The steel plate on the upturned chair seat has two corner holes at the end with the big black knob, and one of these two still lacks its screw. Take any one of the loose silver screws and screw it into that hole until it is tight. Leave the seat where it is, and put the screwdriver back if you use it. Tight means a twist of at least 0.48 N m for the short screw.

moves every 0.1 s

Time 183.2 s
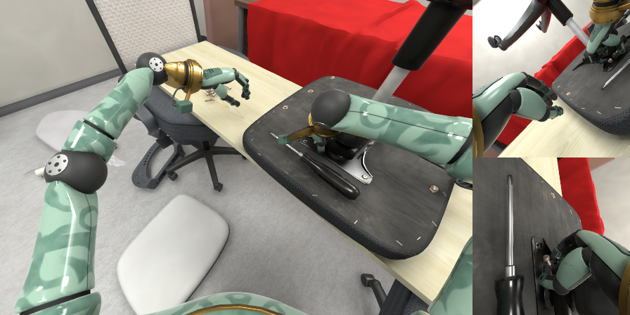C551 R552588331534594495516499599005t515527591i515552592m505536562e574541271 L502572351545588516424547455013t514467605i517440606m504442606e443560289

R502502496499496499500i498507503
R502503496499496499500
R502504496499496499500
R503504497i499503502
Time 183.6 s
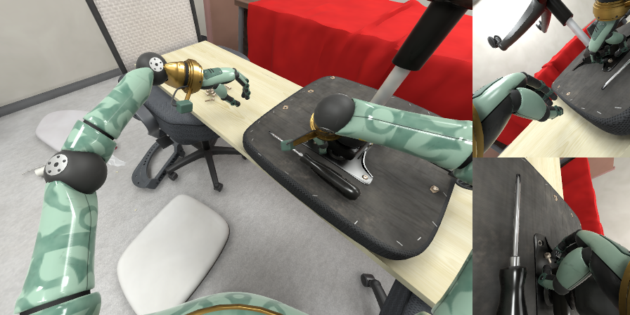C551 R552588330536593497509499600007t515527591i514556593m505536562e575541269 L502571351545588517424547455013t514467605i517440606m504442606e443560289

R503504497499498500500
Ri500500501
hold
R502504499i500499500
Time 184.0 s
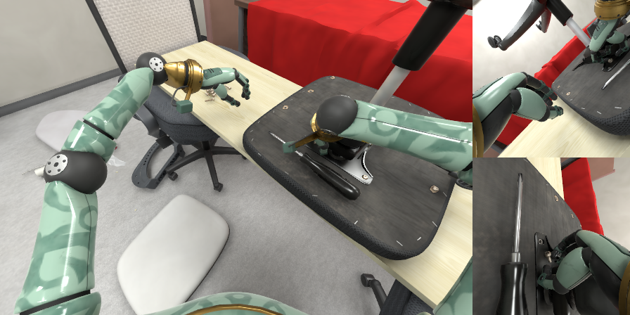C551 R553588329536593498508499600006t515527591i514555593m505536562e576541269 L502572351545588516424547455013t514467605i517440606m504442606e443560289

Ri500498500
hold
Ri500498500
hold
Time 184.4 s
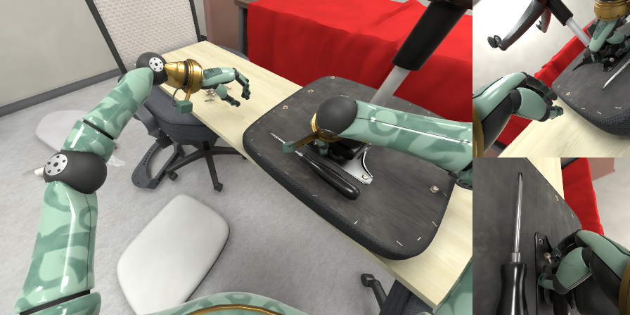C551 R553588329536593498508499600005t515527591i515553592m505536562e576541269 L502571351545588516424547455013t514467605i517440606m504442606e443560288

Ri500498500
hold
hold
Ri500499500
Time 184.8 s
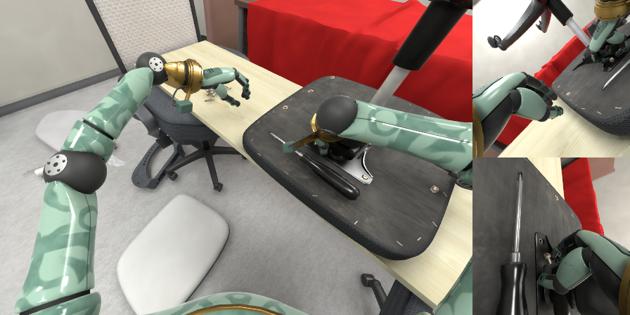C551 R553589329536593498508499600005t515527591i515552592m505536562e576541268 L502571351545588516424547455013t514467605i517440606m504442606e442560288

hold
R501502498
hold
R501501497499498500500
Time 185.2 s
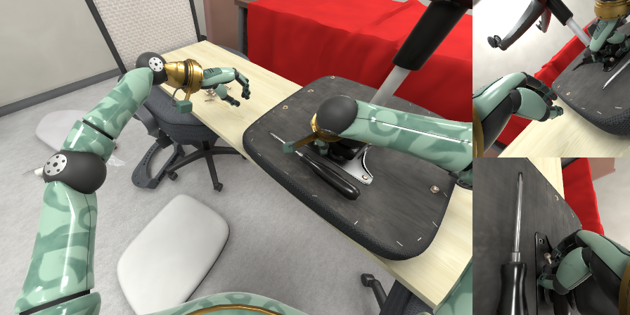C551 R553588329536593498508499600005t515527591i515552592m505536562e576541268 L502571351545588516424547455013t514467605i517440606m504442606e442560288

R501501496
R500501496500498500500i500499499
R500502496500498500500
R500502497500498500500
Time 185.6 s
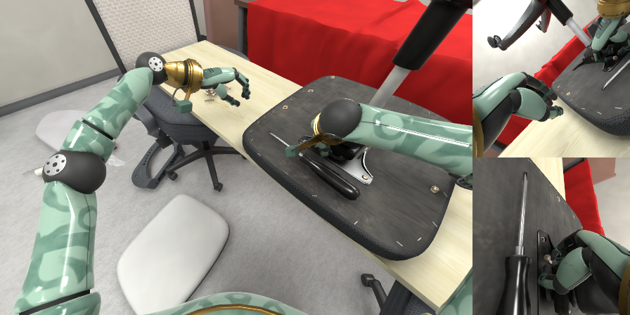C551 R552589328536593499504499600004t515527591i515552591m505536562e577541267 L502571351545588516424547455013t514467605i517440606m504442606e442560288

R500501498
hold
hold
R500501499i500501500
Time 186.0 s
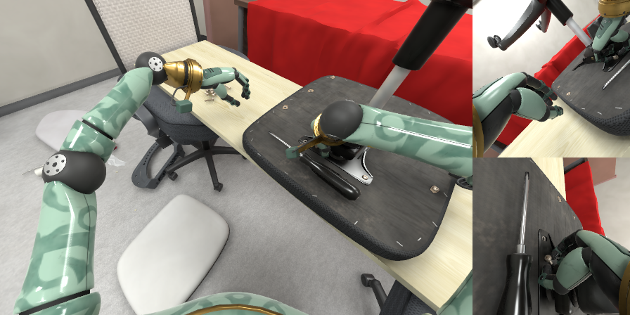C551 R552589327536593499503500600004t515527591i515552591m505536562e578541267 L502571351545588516424547455013t514467605i517440606m504442606e442560288

hold
hold
R500500499499500500500t500502500i500497501
R500501500497501500500t500504500i500496501
